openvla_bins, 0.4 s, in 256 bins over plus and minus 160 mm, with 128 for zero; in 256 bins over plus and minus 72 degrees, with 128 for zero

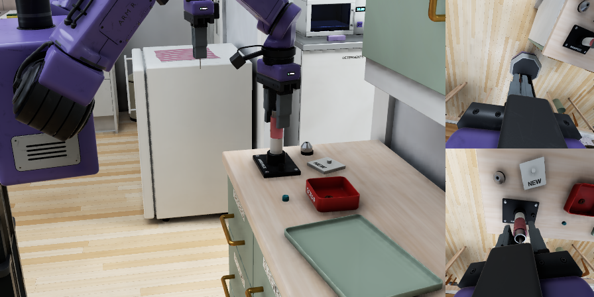R 115 -62 1140, 2 93 36, 44 32 -84, 37. L -54 -227 1276, 2 93 36, 29 34 -89, 5. Base. Camera 467, -2 -93 -36

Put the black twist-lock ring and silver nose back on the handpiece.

128 101 117 128 117 124 100 128 128 128 128 128 128 0 128 128 128
